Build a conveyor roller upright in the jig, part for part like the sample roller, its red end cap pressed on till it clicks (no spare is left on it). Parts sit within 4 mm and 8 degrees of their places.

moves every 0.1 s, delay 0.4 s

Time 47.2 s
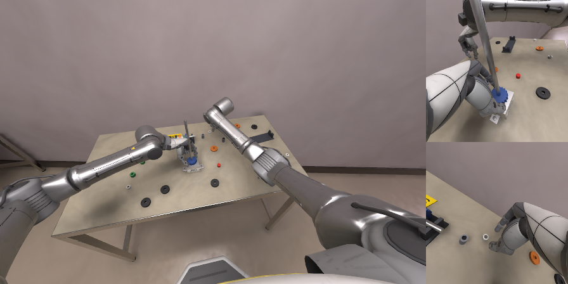C546 R500648424492600498479500598015t515529635i516573635m507547580r489544572e552609323 L476642358536590477445500416027t513480634i516422636m507452568r489453560e382595285

Lt500501500m500502508r500501506
Lt500498500m500500507r500501506
L498498500r500501505
L494495503t500499500m500499503r500501504
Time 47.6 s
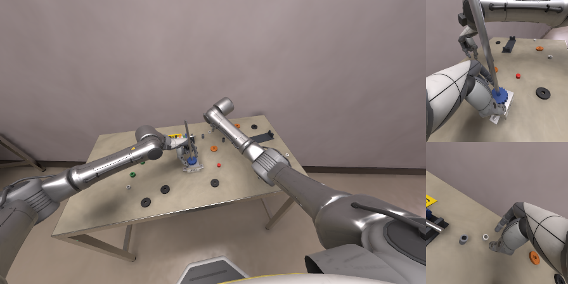C546 R500648424492600498479500598015t515529635i516573635m507547580r489544572e552609323 L476642358536590477445500416033t513484634i516418635m507452569r489454561e383595285

L486492508i501501500
L477490514t500501500m500500501
L471491515500497501500t500498500i500504500
L466495511501493503500t501494500i500505500
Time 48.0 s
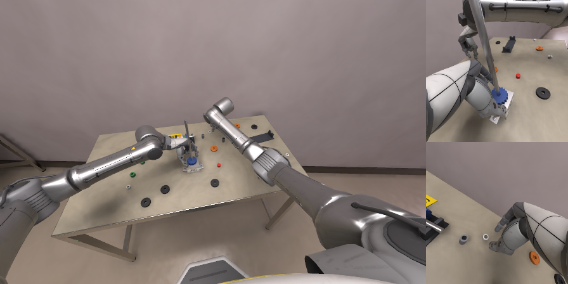C546 R500648424492600498479500598015t515529635i516573635m507547580r489544572e552609323 L476642358536590477445500416034t513484634i516414635m507453579r489456569e382595285

L464499505501489504500t502491500i500505500
L464502500501485506500t500497500i500505500
L464505497501483507500t500497500i500505500
L465506497501483507500t500501500i500502500
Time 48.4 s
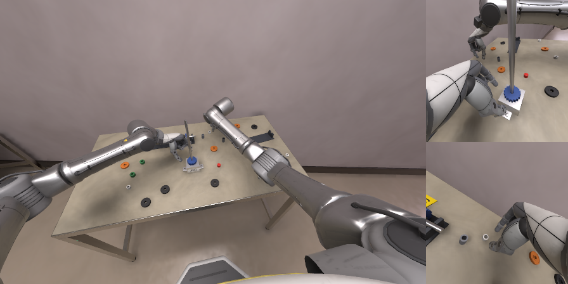C546 R500648424492600498479500598015t515529635i516573635m507547580r489544572e552609323 L469639363536591477446500416034t513484634i516415635m507453580r489456571e379590285

L464506497500483507500t500494499i500506499m500500499r500500499
L464506498501483507500t500499500i500501500m500500501r500500501
L465506498501484507500t500498500i500503500m500499500
L465506497501484507500i500499500m500500501r500500501e494503488
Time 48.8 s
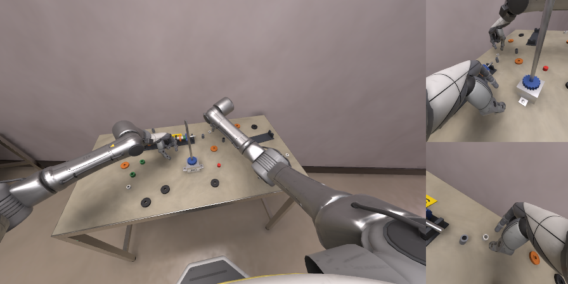C546 R500648424492600498479500598015t515529635i516573635m507547580r489544572e552609323 L450640366532594486466498406024t514478634i516421636m507453580r489456571e372590277

L465505497501483507500e495503489
L466505498501483507500e498506490
L465506498501483507500e499506492
L465506498501483508500
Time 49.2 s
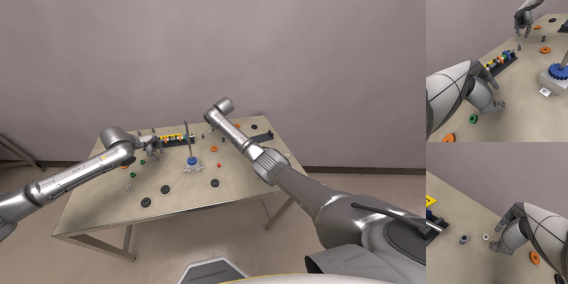C546 R500648424492600498479500598015t515529635i516573635m507547580r489544572e552609323 L436643365526596493488496401020t514475634i516424635m507453580r489456571e368593269

L470505498500486507500
L478503499500489505500
L487502499500493503500
L496501499500497502500
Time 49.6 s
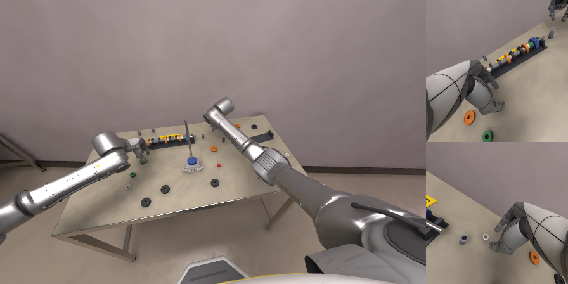C546 R500648424492600498479500598015t515529635i516573635m507547580r489544572e552609323 L418646365517599501517498401020t514475634i517424635m507453581r489456572e366594263

L500499499
hold
hold
hold
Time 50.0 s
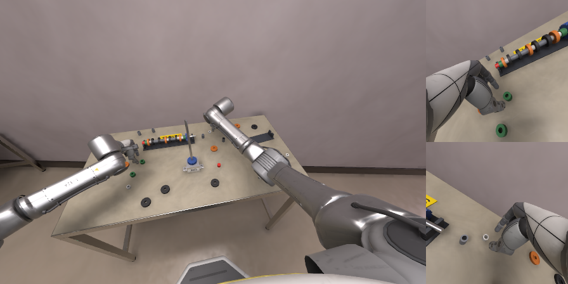C546 R500648424492600498479500598015t515529635i516573635m507547580r489544572e552608323 L407648365509600503533500406020t514475634i517424635m507453581r489456572e366595261

hold
hold
L502499499
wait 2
L502499500
L504504500
L506510501
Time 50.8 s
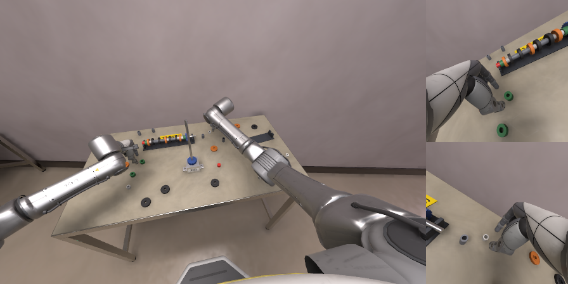C546 R500648424492600498479500598015t515529635i516573635m507547580r489544572e552608323 L407648365508600503534500406020t514475634i517424635m507453581r489456572e366596261

L508515502
L509516502
L506512501
L503507500
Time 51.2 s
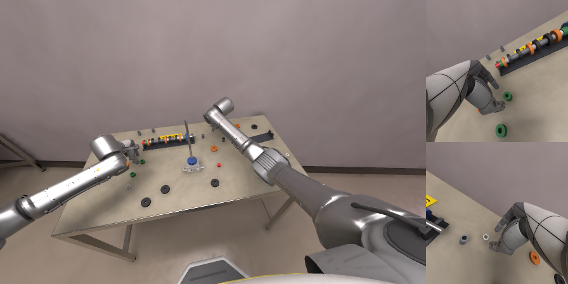C546 R500648424492600498479500598015t515529635i516573635m507547580r489544572e552608323 L407648365508600503534500406020t514475634i517424635m507453581r489456572e366596262

hold
hold
L500499499
hold
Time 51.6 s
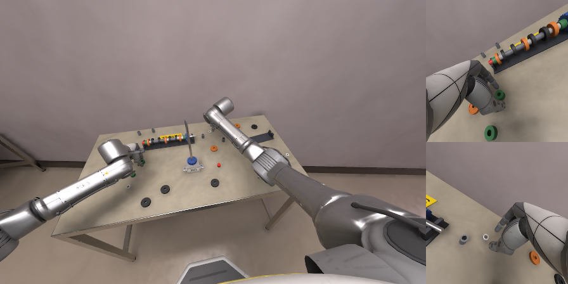C546 R500648424492600498479500598015t515529635i516573635m507547580r489544572e552608323 L410655366508600503534500406020t514475634i517424635m507453581r489456572e369601263

L501499499
hold
Lt500499500
Lt501495500i500504500
L500499499t502492500i500507500
Lt501491500i500510500
Lt500495499i500505499m500500499r500500499
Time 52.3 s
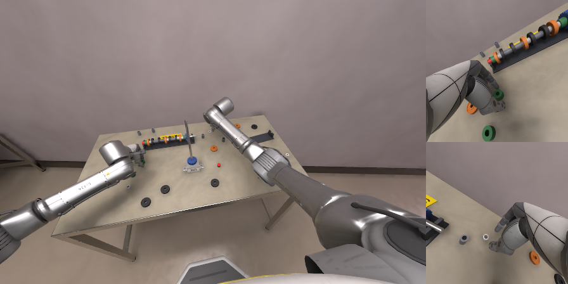C546 R500648424492600498479500598015t515529635i516573635m507547580r489544572e552608323 L410656366508600503534500406020t514475634i517424635m507453581r489456572e370601263

L501499499t501489497i502511497m500500497r500500497
Lt501484495i502515495m500500496
Lt501485496r500500497
Lt501485496m500500497r500500497
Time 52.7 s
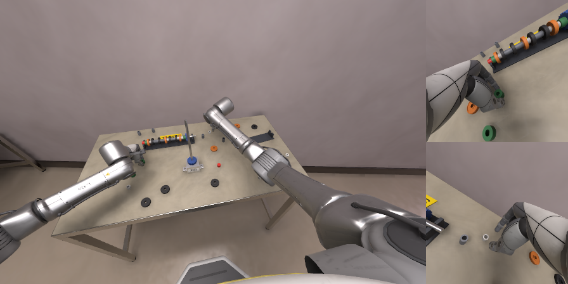C546 R500648424492600498479500598015t515529635i516573635m507547580r489544572e552608323 L410656366508600503534500406009t516467634i517430636m507453580r489456572e370601262

Lt501485496m500500497r500500497
L500498499t501485496m500500497r500500497
L500492499t501485495m500500497r500499497
L501485499t501485495m500500497r500499497
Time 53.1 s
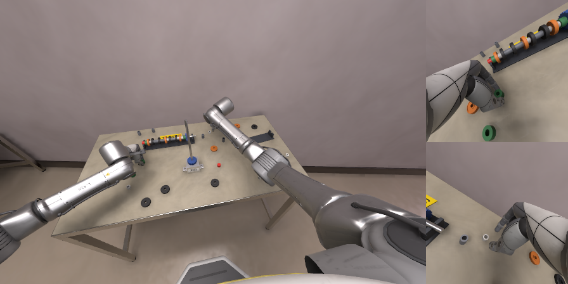C546 R500648424492600498479500598015t515529635i516573635m507547580r489544572e552608323 L410656366508600503534500406007t516466634i516432635m507453577r489456568e370601262

L505474498500503500500t501485495m500500497r500499497e494485506
L510464498500506500500t501486495i503515495m500500497r500499497e492479508
L520459498500510500500t501486495m500500497e494478512
L531459499500514500500t500486496m500499498r500499498
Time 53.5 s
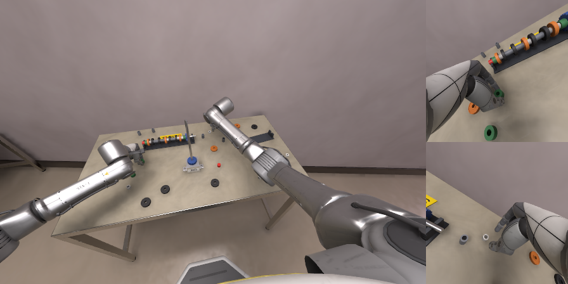C546 R500648424492600498479500598015t515529635i516573635m507547580r489544572e552608323 L410654366508600503534500406007t516466634i516432635m507453573r489456564e369601262

L536459499500516500500t501485496m500499498r500499499
L537459499499516500500t501485496m500499499
L537458499499517500500t501485496i501514496
L537458499500517500500t501485495
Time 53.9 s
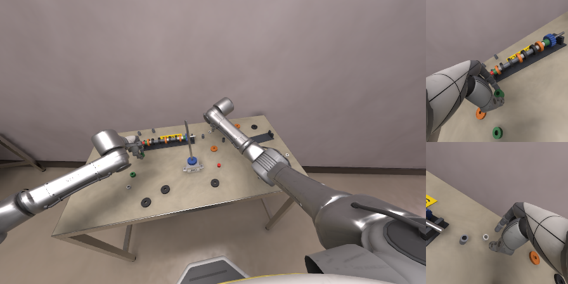C546 R500648424492600498479500598015t515529635i516573635m507547580r489544572e552609323 L416640365509600503523501403007t516466633i517432635m507453569r489455561e366594265

L537458499500516499500t501485495
L537458499499516499500t501485495e508475525
L536458499499517500500t501486496e509473525
L536459499500517500500t501486496e512476525
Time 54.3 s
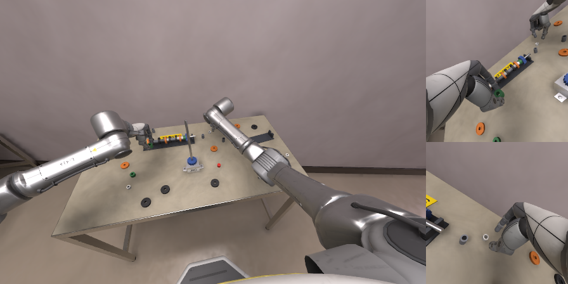C546 R500648424492600498479500598015t515529635i516573635m507547580r489544572e552609323 L432622365508600500498501400008t516466634i517432635m507452568r489454560e366585273

L537458499500516499500t501486496e514477525
L537459499500516499500t501486496i503515495
L536459498500516499500t501486495
L534461498500514499500t500486495
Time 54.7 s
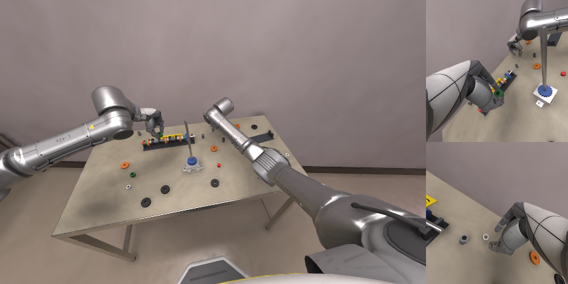C546 R500648424492600498479500598015t515529635i516573635m507547580r489544572e552609323 L445607365508600498477500403007t516465634i516431635m507452568r489454560e369574283

L527469496500510500500t501486495
L521478493500506500500t500485495
L513485493t500485496
L508491495t500485496
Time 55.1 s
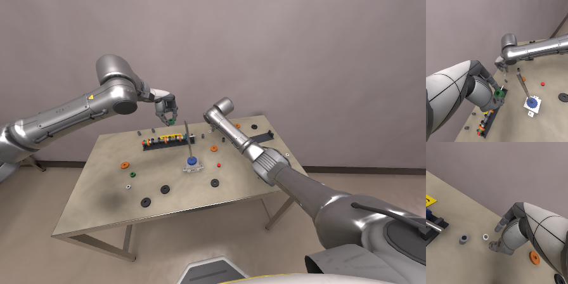C546 R500648424492600498479500598015t515529635i516573635m507547580r489544572e552609323 L463587364508600496452500412008t516466634i517432635m507452568r489454560e376564293

L504495497t501485496
Lt501485495
Lt501485495
Lt501485495
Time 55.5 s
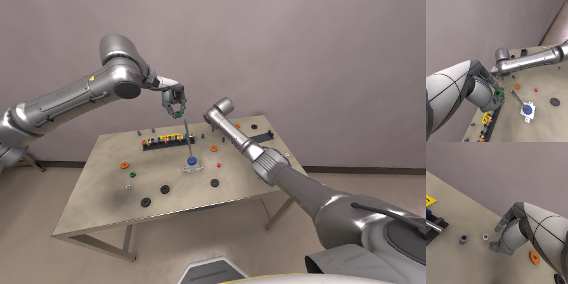C546 R500648424492600498479500598015t515529635i516573635m507547580r489544572e552609323 L470579362507600495445500416008t516466633i517432635m507452568r489454560e381558299

Lt501485495
Lt501485495
Lt501485495
Lt501485495
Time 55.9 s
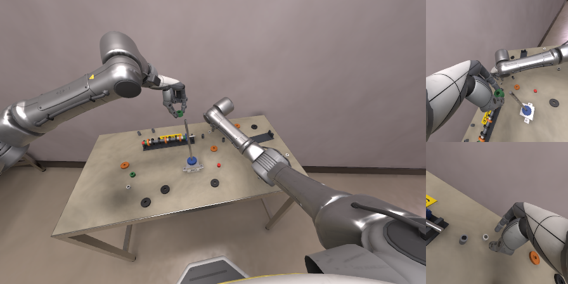C546 R500648424492600498479500598015t515529635i516573635m507547580r489544572e552609323 L471578362508600495445500416008t516466634i517432635m507452568r489454560e381557299

Lt501485496
Lt501485496
L500500498t501485495
Lt501485495
L500499499t501485495
Lt501485495
L502499498t501485495
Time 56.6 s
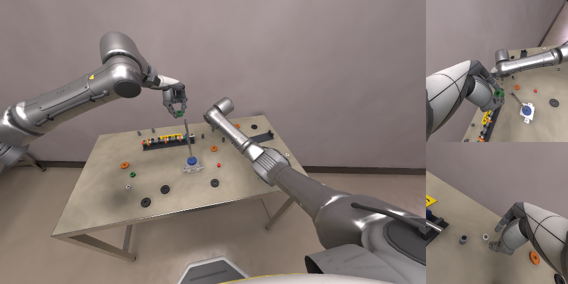C546 R500648424492600498479500598015t515529635i516573635m507547580r489544572e552609323 L471578362508600495445500416008t516466634i517432635m507452568r489454560e381557299

L505499496t501485495
L508499493t501485495
L511500491t501485495
L511500491t501485496
L509500493t501485496
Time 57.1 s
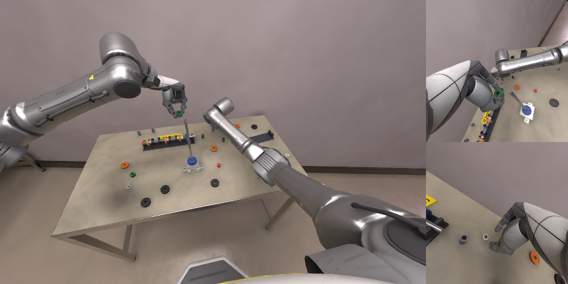C546 R500648424492600498479500598015t515529635i516573635m507547580r489544572e552609323 L471578362508600495445500416008t516466634i517432635m507452568r489454560e381557299

L506500495t501485496
L503502497t501485495
L501504498t501485495
L500506499t501485495
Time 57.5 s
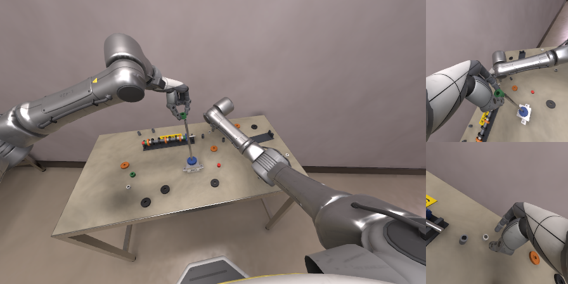C546 R500648424492600498479500598015t515529635i516573635m507547580r489544572e552609323 L475578359508600496445500416008t516466634i517432635m507452568r489454560e383558300

L500510499499500498500t501485495
L499516500497500496500t501485495
L498521500495500492500t501485495
L498525500492500488500t501485495
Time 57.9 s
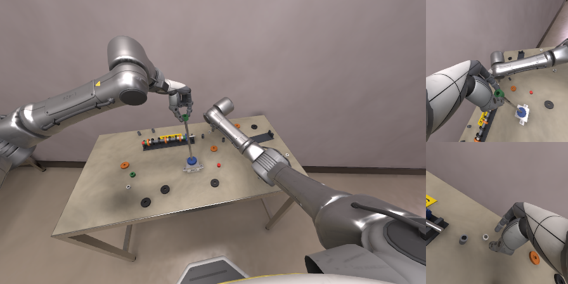C546 R500648424492600498479500598015t515529635i516573635m507547580r489544572e552609323 L476580358508600495445500416008t516466634i517432635m507452568r489454560e383558301

L497528501491500486500t501485495
L497529501491500486500
L498533500493500488500
L500539500496500493500
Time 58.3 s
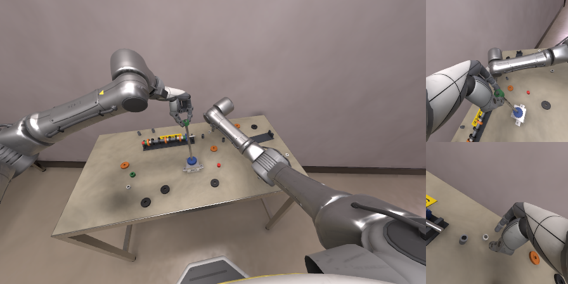C546 R500648424492600498479500598015t515529635i516573635m507547580r489544572e552609323 L476586358514599491445500416008t516466634i517432635m507452568r489454560e382565299

L500544499498500497500
L500546499
L501547499
L501547498
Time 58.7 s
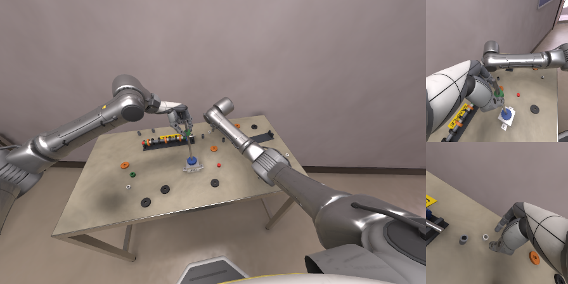C546 R500648424492600498479500598015t515529635i516573635m507547580r489544572e552609323 L476599358533592478445500416008t516466634i517432635m507452568r489454560e379577292

L500544499
L500540499e506518493
L500530499t501492498i501507498e504512495
L501517498t500499500i500500501
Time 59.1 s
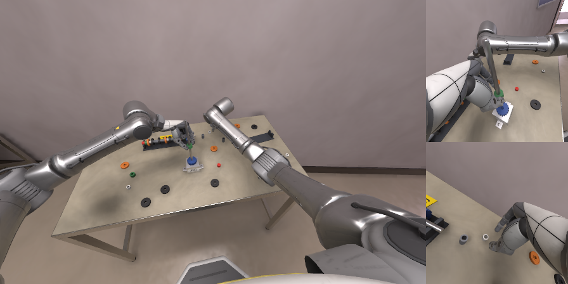C546 R500648424492600498479500598015t515529635i516573635m507547580r489544572e552609323 L476620358536590476445500417008t516466633i517432635m507452568r489454560e381589288

L501507499t500501500i500499500
hold
Lt500501500i500500499
Lt500501500i500499500
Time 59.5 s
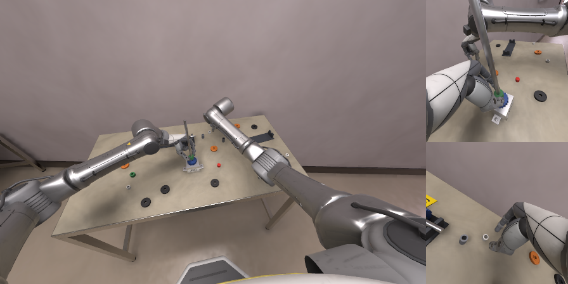C546 R500648424492600498479500598015t515529635i516573635m507547580r489544572e552609323 L476637358535590476445500417008t516466633i518432635m507452568r489454560e383597284

Lt499504500i500497500
Li500497500
Lm500501503r500501503
Lt499502500i499499500m500501506r500502506
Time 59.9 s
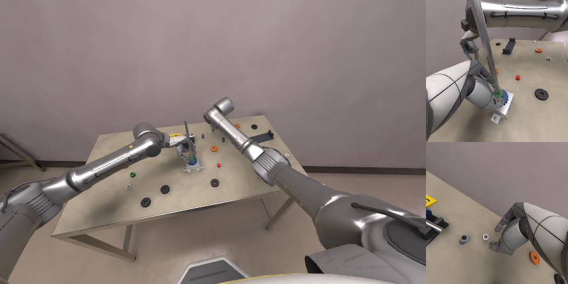C546 R500648424492600498479500598015t515529635i516573635m507547580r489544572e552609323 L476639358536591477445500417010t516468634i517430635m507452568r489454560e383598284

R498503499 Lt500502500i499499500m500500506r500503507
R495508498 Lm500500507r500502507
R493513498 Li500499500m500500503r500501505
R492516498 Lm499500502
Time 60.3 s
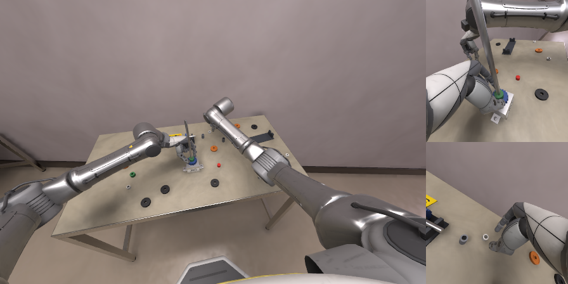C546 R500648424492600498479500598015t515529635i516573635m507547580r489544572e552609323 L476639358535591477445500416016t515471634i517427635m507452568r489454561e383598284

R494513498 Lt500501500m499500502r500500502
R498508498
R500503498501500501500 Lm500500502
Lm500500502
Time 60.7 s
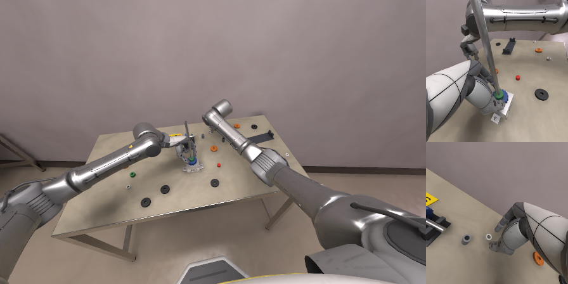C546 R498652424492600498479500598015t515529635i516573635m507547580r489544572e550609323 L476639358535591477445500416017t515473634i516425635m507453576r489457569e383598284

R501499499 Lm500500502
hold
hold
Rt501504500i500498500 L497497501
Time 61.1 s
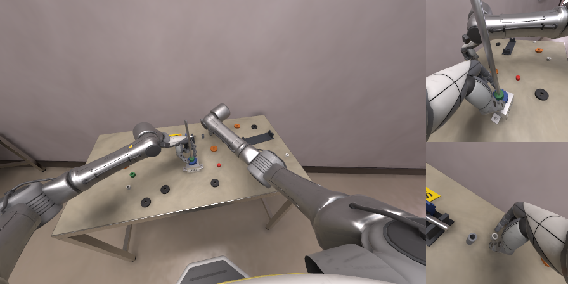C546 R496656424491600498479500598015t515529635i516573635m507547580r489544572e548610322 L476639358535591477445500416018t515474634i517425635m506453578r489457571e383598284

Rt501507500i500495500 L492494505
R501493499 L482491511
R502485498t501506500i500495500 L473490515500499500500t499503500i499497500
R502473494500498500500t501505500i501495500 L466493513500495501500t499507500i500493500
R501464488500495500500t501505500i501495500 L462497507500491503500t499508500i500492500
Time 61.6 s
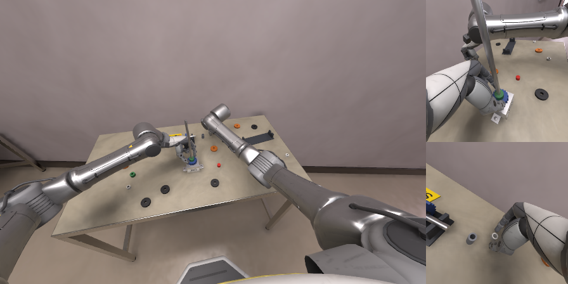C546 R496656424491600498479500598015t515528635i516573635m507547580r489544572e548610322 L476639358535591477445500417018t515474634i517425635m507453580r489457571e383598284

R497459477500491500500i501495500 L459501500501487505500t499506500i500494500
R492458468499488500500t500502499i500497499 L458505496501484506500
R491459465499486500500t501508498i501492498m500500499r500500498 L458507494500483506500
R491459465499486500500t500500499i500499500m499500501r500500499 L458507495500483506500
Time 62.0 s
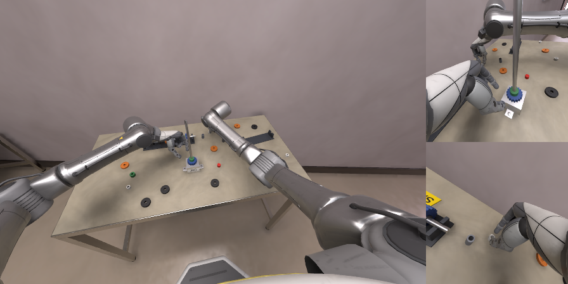C546 R497650423491600499478499598004t516537635i517567636m507547580r489544572e550610322 L464636364536591478448500415022t514476634i516422635m507453580r489457571e379593283

R492459465499486500500t500505499i500495499m499500500r500500499e510494505 L458507495500483506500
R491459465499486500500t500509497i501491497m500500497r500500497 L457507495500483507500
R491460465498486500500t501514495i502486494 L458507495501483507500
R491459464498485500500t499496501i499503501m500500501r500500502 L459507495501483506500
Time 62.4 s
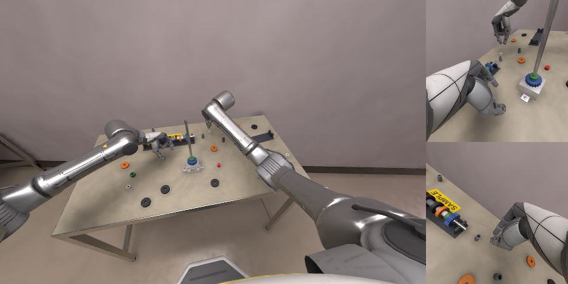C546 R494632411491600498463499593000t517542634i518561635m507547580r489544571e556612321 L445637364533593486468497405031t513482634i516416635m506453580r489457571e371593273

R491459464499485500500r500500503 L458507495500483506500
R491458465499486500500t499495501 L458507495500483507500
R491458465498486500500 L458507495500482507500
R491459465499486500500i500501500e500479515 L459507496500482507500e497502490
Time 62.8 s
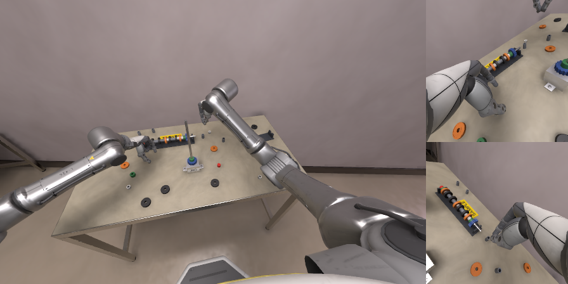C546 R490615396492600496445499583000t518545633i518557634m507547577r489544568e560610322 L426641363527596494494496400031t513482634i516416635m506453580r489457571e365594263

R491460465499486500500e513469519 L458507496500483507500
R492461467499487500500e520462521 L460507496500484506500
R493468472498491500500e516465518 L468506496500487505500
R493477479498495500500e510472513 L478504497501490504500
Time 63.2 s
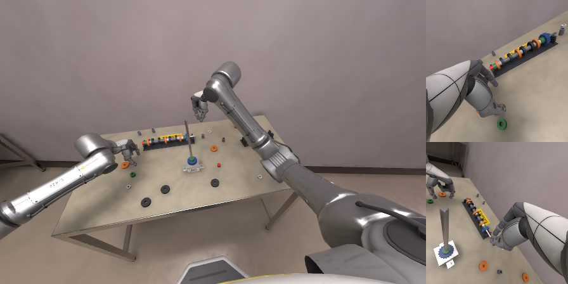C546 R486598381493600495429499570000t517540634i517560635m506547580r489544571e559606326 L407644361519598500521496402031t513482634i516416635m506453580r489457571e363595255

R494485486e507480508 L488501499500494503500
R496491491e505487505 L497500499
R499495495
hold
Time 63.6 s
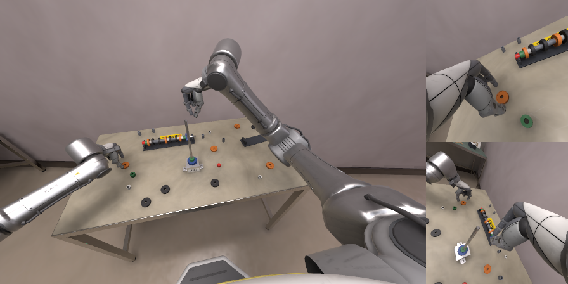C546 R482582368495600494418499557000t517540634i517561635m506547580r489544571e566592334 L389647360511599504543499410031t513482634i516416635m506453580r489457571e361596251

hold
hold
hold
R501499499
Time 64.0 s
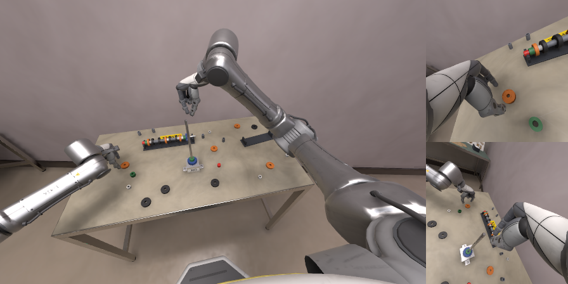C546 R480578364496600493417500555000t517540634i517561635m506547580r489544571e568585336 L386648359508600504548500412031t513482634i516416635m506453580r489457571e362596251

L502498500
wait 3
Rt499495500i499505500
Rt499492500i499509500
Rt498489500i498512500
